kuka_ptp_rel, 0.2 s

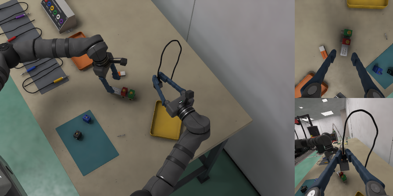R joints 68 8 -41 42 -76 80 -101, 721 64 1132, 6 100 0, 100 -6 -3, 9. L joints 73 44 -72 83 -127 97 -50, 633 250 922, 14 -21 -97, -84 -55 0, 55. Camera 192 -492 2399, 31 36 -88, 79 -61 3

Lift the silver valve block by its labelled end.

R: PTP_REL {A1 0.01, A2 -0.01, A3 0.00, A4 -0.08, A5 0.01, A6 0.05, A7 -0.07}
R: GRIP(0.4)
L: PTP_REL {A1 -1.03, A2 -0.61, A3 0.11, A4 -0.55, A5 -0.38, A6 -0.96, A7 0.32}
